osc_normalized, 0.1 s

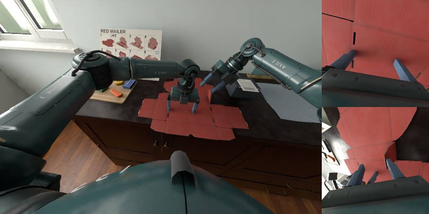R 583 -155 90, 0 50 -87, 1 -87 -50, 62. L 483 -33 15, 1 0 -100, 0 -100 0, 110. Base. Head 9 46. Camera 106 13 406, 69 10 -72, 15 -99 0

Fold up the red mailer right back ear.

[-0.002, 0.030, -0.067, -0.006, -0.005, -0.001, -0.13, 0.000, 0.000, 0.000, 0.000, 0.000, 0.000, -1.00, 0.000, 0.000, 0.000, 0.000, 0.000]
